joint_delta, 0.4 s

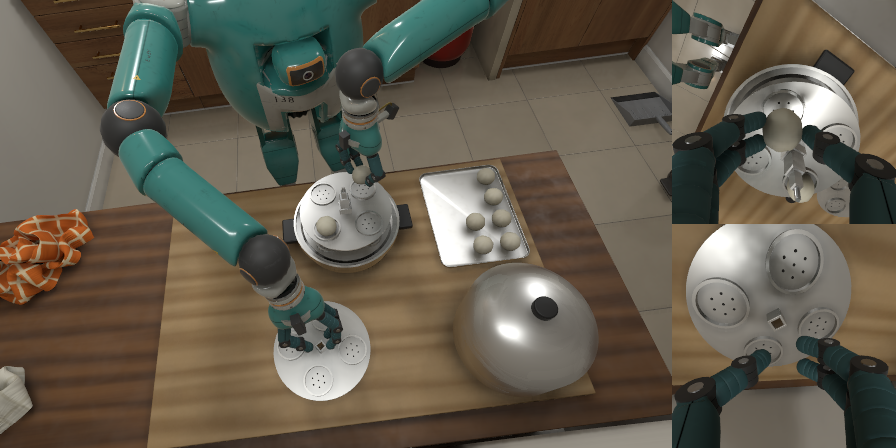R joints 104 38 -92 54 100 -58 -53, 697 -115 84, 31 14 -94, -3 99 14, 22, tips 0 -20 145, 12 19 147, -12 19 146. L joints 123 51 -94 108 -71 74 98, 425 57 170, 1 0 -100, 94 34 1, 30, tips 0 24 146, 12 -23 147, -12 -23 146. Torso joints 455. Base. Camera 887 -83 805, -50 8 -86, 27 96 -7

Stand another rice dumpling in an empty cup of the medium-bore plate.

R500500500501500500500500t500500500i500500499m500500500 L470488484505469473510485t500498500i500502499m500502499
